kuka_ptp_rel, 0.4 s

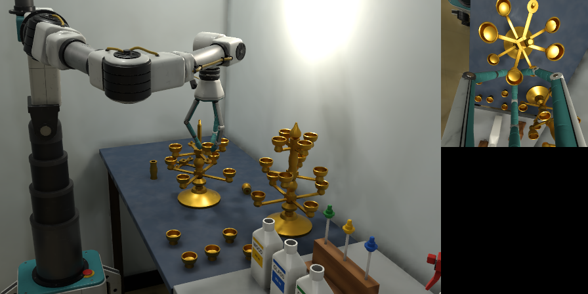R joints 76 72 -73 108 -94 93 -131, 447 -330 213, 0 1 -100, 97 -25 0, 32, tips 0 -23 199, 20 11 199, -19 11 199. Torso joints 373. Base. Camera -6 -1597 719, 34 87 -35, 93 -35 2

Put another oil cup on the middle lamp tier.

PTP_REL {A1 -1.61, A2 -0.14, A3 -0.67, A4 0.13, A5 -1.60, A6 -1.89, A7 0.29}
GRIP(18.2)
SET_thumb({thumb_x 0.0, thumb_y -6.7, thumb_z 1.0})
SET_index({index_x 9.1, index_y 5.7, index_z 3.0})
SET_middle({middle_x -8.6, middle_y 4.8, middle_z 2.8})
